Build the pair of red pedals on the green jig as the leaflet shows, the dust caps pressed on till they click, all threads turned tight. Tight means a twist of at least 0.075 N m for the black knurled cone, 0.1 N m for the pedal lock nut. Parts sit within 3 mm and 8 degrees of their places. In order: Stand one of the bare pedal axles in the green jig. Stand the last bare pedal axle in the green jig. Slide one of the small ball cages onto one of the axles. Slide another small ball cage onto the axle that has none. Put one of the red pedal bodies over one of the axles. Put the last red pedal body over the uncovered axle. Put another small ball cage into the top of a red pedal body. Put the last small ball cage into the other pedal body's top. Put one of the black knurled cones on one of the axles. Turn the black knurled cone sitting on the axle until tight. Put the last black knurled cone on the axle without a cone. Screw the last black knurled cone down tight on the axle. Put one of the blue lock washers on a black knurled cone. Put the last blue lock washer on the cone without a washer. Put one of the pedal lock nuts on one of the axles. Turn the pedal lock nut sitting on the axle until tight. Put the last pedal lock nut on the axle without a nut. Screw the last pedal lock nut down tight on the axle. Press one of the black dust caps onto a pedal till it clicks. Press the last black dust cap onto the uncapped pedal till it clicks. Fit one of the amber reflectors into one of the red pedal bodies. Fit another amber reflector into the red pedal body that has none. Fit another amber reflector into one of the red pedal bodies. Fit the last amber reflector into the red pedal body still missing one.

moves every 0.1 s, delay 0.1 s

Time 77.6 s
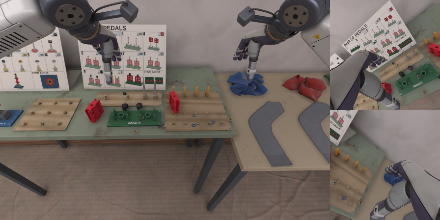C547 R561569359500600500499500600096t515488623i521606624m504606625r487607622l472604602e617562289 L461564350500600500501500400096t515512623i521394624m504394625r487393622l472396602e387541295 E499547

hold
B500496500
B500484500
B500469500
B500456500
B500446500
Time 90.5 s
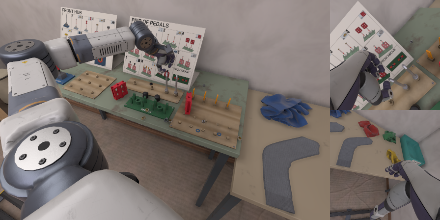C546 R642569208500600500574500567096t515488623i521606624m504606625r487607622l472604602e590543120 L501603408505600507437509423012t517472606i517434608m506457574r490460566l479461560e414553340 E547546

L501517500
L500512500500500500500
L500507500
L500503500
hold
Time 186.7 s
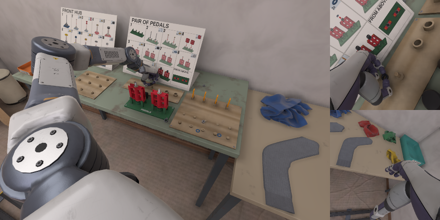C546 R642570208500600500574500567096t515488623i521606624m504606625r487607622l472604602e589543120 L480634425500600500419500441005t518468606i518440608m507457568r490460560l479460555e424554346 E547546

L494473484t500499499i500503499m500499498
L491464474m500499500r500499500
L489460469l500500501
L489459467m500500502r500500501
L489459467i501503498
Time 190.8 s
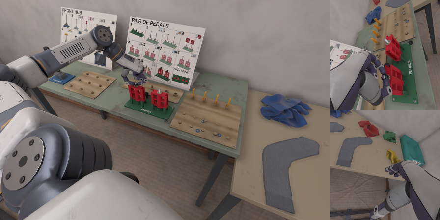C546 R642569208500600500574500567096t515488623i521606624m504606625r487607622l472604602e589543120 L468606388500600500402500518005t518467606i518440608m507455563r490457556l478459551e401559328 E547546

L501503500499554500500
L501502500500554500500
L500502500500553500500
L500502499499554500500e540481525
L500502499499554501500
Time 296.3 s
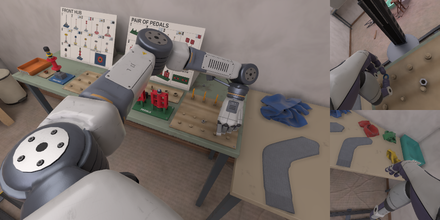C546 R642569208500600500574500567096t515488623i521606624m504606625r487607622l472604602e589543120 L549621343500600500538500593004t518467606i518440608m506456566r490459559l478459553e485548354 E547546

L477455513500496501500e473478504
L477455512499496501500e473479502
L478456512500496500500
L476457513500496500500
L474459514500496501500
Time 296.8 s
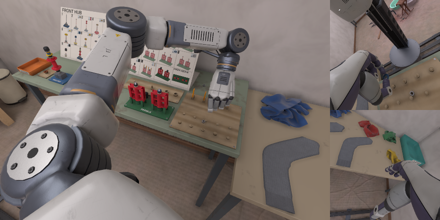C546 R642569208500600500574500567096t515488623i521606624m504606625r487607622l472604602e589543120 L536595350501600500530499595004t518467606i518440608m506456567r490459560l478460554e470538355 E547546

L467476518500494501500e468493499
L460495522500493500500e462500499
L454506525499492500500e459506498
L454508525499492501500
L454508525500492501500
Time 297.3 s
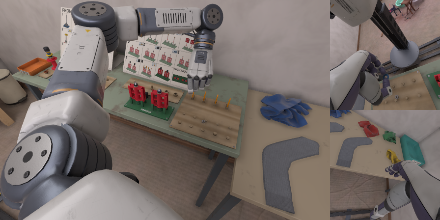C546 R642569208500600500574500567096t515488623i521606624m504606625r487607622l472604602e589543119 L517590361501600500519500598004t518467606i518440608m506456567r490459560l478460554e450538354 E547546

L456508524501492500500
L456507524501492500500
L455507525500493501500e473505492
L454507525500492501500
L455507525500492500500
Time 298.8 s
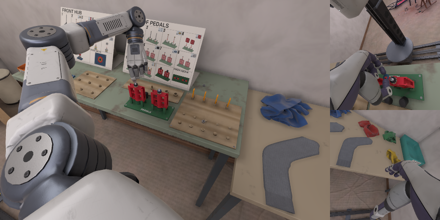C546 R642569208500600500574500567096t515488623i521606624m504606625r487607622l472604602e589543120 L469599387500600500490500599004t517467607i518441608m506457568r490459561l479460555e425547347 E547546

L500514500
L500510500
L500507500
L500505500
hold
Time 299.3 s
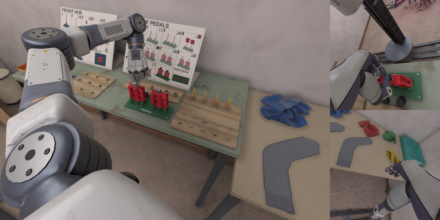C546 R642569208500600500574500567096t515488623i521606624m504606625r487607622l472604602e589543120 L468604387500600500490500599004t517467607i518441608m506457568r490459561l479460555e425548347 E547546

hold
hold
L500502500
L500503500i500503499
Lt500499500i500501500
L500501500t500501500i500499500
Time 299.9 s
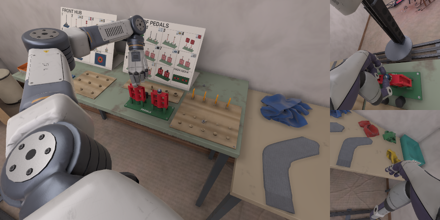C546 R642569208500600500574500567096t515488623i521606624m504606625r487607622l472604602e589543120 L469605387500600500490500599004t517467607i518441608m506457568r490459561l479460555e425548347 E547546

Lt500504501i500497500
Lt500506501i500494500
Lt500504500i499494500m500500503r500500502l500500502
Lm500500505r500502503l500501503
Lm500500505r500502503l500501504
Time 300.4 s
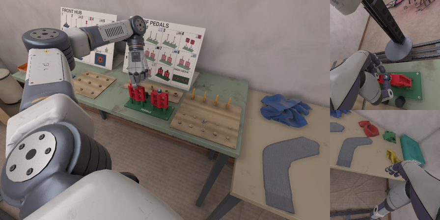C546 R642569208500600500574500567096t515488623i521606624m504606625r487607622l472604602e589543120 L469605387500600500490500599012t517473607i518434608m506457570r490459562l479460556e425548347 E547546

Lr500501503
Lm500500502
hold
Lr500500501
hold
L500498500
L501490500
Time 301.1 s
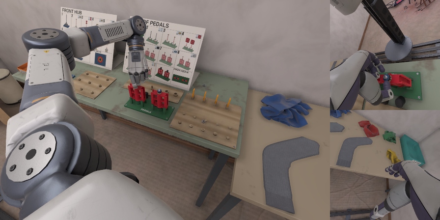C546 R642569208500600500574500567096t515488623i521606624m504606625r487607622l472604602e589543120 L469605387500600500490500599013t517473607i517434608m506457574r490460566l479461559e425548347 E547546

L504481499e501494500
L512482496500499500500e503493501
L523489491e506495503
L537496485500498500500e510496505
L547500481500497500500e514495506
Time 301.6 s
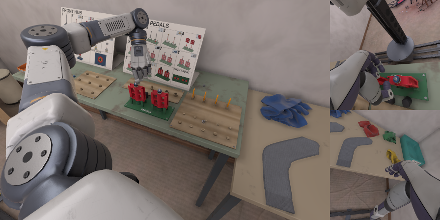C546 R642570208500600500574500567096t515488623i521606624m504606625r487607622l472604602e589543120 L476599385500600500489500599013t517473607i517434608m506457574r490460566l479461559e428546348 E547546

L551501479500496500500e518496508
L552501479500496500500e522495509
L551506479499497499500e524496509
L550512479500497499500e524498508
L548518480500497499500e526500508
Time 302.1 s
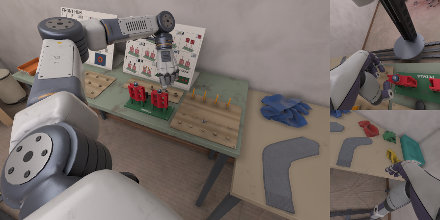C546 R642569208500600500574500567096t515488623i521606624m504606625r487607622l472604602e589543120 L505601373499600500482499598013t517473607i517434608m506457574r490460566l479461559e439544352 E547546

L547523481500497499500e529502508
L545528482500497500500e530505507
L544530483500497499500e533507507
L543530483500497499500e535509506
L541530483500497499500e534509504
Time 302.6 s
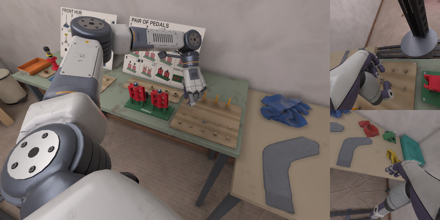C546 R642569208500600500574500567096t515488623i521606624m504606625r487607622l472604602e589543120 L526614364499600500477500597013t517473607i517434608m506457574r490460566l479461559e456546356 E547546

L536526485
L527519489500498499500
L515510494
hold
hold
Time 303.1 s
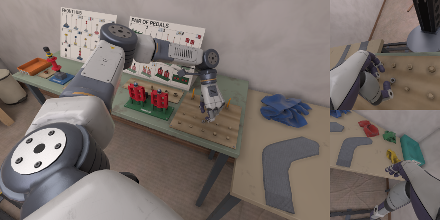C546 R642570208500600500574500567096t515488623i521606624m504606625r487607622l472604602e589543120 L541624358500600500474500597013t517473607i517434608m506457574r490460566l479461559e467550356 E547546

hold
L500510500
L500519501
L499522501
L500519501
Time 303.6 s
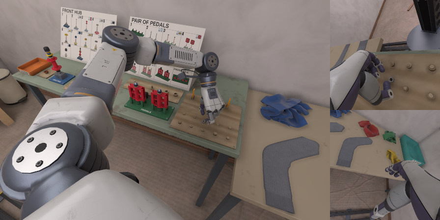C546 R642569208500600500574500567096t515488623i521606624m504606625r487607622l472604602e589543120 L541629358500600500474500597013t517473607i517434608m506457574r490460566l479461559e468553357 E547546

L500514499
L500509499
L500505500
hold
hold
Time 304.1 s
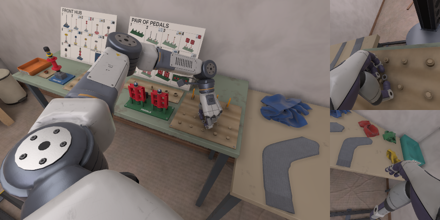C546 R642569208500600500574500567096t515488623i521606624m504606625r487607622l472604602e589543120 L541634358500600500474500597012t517473607i517434608m506457574r490460566l479461559e468555357 E547546

Lt500495499i500505500
hold
hold
Lt500498500i500505500
hold
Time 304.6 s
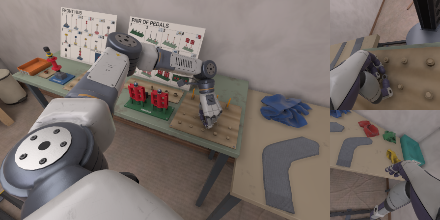C546 R642569208500600500574500567096t515488623i521606624m504606625r487607622l472604602e589543120 L541634358500600500474500597004t517468606i518440608m506457574r490460566l479461559e468555357 E547546

Lt500498500i500505500
Lt500497500i500505500
Lt500501500i500501500
Lt501498498i501502498m500500498r500499498l500500499
Lm500500497r500500497l501500497
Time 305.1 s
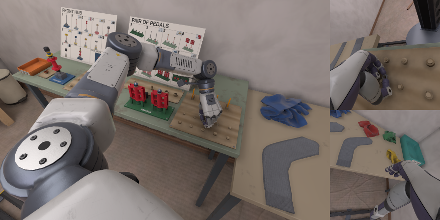C546 R642569208500600500574500567096t515488623i521606624m504606625r487607622l472604602e589543120 L541634358500600500474500597003t518467606i519442607m506457573r490460565l479461559e468555357 E547546

Lt501496498i501504498m500500497
Lt500497499i500504499m500500497r500500497
Lm500500497r500500497l500500498
Lm500500497l500500498
Lm500500497r500500497l500500498
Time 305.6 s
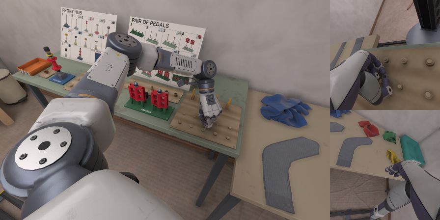C546 R642569208500600500574500567096t515488623i521606624m504606625r487607622l472604602e589543120 L541634358500600500474500597002t518466606i518442608m506457568r490460560l479461555e468555357 E547546

L500500500
L499495500m500500497r500499498l500499498e501494501
L498490500
L494484501
L487480504m500499499r499499499l500499499
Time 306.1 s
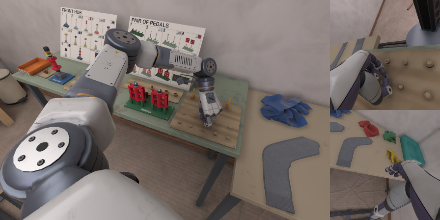C546 R642569208500600500574500567096t515488623i521606624m504606625r487607622l472604602e589543120 L539629358500600500474500597002t518466606i518442608m506457565r491459558l479460553e466552357 E547546

L478474509
L471470512
L468467513e470487497
L467466513e469486495
L466465513500499501500e469489494
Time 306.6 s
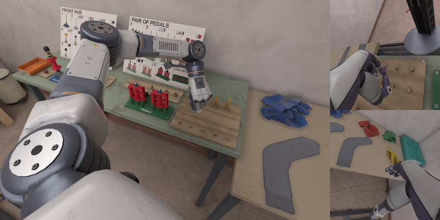C546 R642569208500600500574500567096t515488623i521606624m504606625r487607622l472604602e589543119 L525614364501600500474500597002t518466606i518442608m506456564r490459557l478459552e452546355 E547546

L466466513e472492494
L466467514e474492493
L465470514
L462478515
L460487516
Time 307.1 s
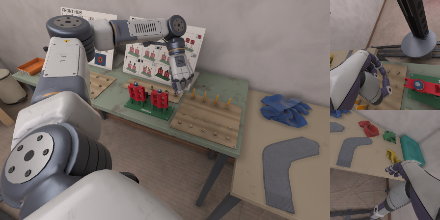C546 R642569208500600500574500567096t515488623i521606624m504606625r487607622l472604602e589543120 L504598372500600500473500596002t518466606i518442608m506456564r490459557l478459552e437543352 E547546

L464496515t499498499r500499500
L473502511
L485503506
hold
hold
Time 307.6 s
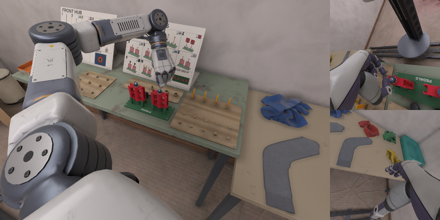C546 R642569208500600500574500567096t515488623i521606624m504606625r487607622l472604602e589543119 L494598376500600500473500596002t517466606i518442608m506456564r490458557l478459552e430545349 E547546

L501500500i501505497
L500502500500499500500
L500508501
L500514501
L501514500
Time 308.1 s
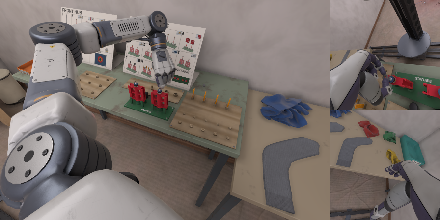C546 R642569208500600500574500567096t515488623i521606624m504606625r487607622l472604602e589543120 L494601376500600500472500596002t517466606i518442608m506456564r490458557l478459552e431546349 E547546

L501510500
L500507500
L500505500
hold
hold
